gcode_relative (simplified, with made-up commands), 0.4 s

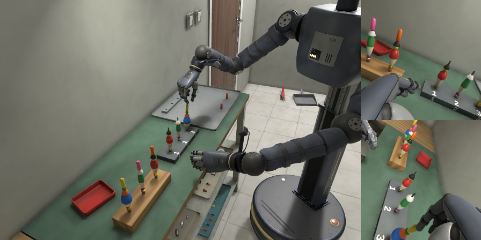R 582 -277 184, 2 0 -100, 96 27 2, 8, tips 15 28 124, 16 60 124, 6 43 74, -10 40 66, -21 39 59. L 663 15 113, -30 -79 -54, -92 38 -4, 96, tips 15 12 123, 21 -106 124, 4 -106 125, -12 -107 122, -28 -104 102. Base. Camera 1077 660 755, -36 -76 -54, -89 46 -5

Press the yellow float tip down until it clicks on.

T1 G91 G1 X2.7 Y0.5 Z28.3 A0.0 B0.0 C0.0 S13.6
T1 M100 (index) -0.6 2.1 0.7
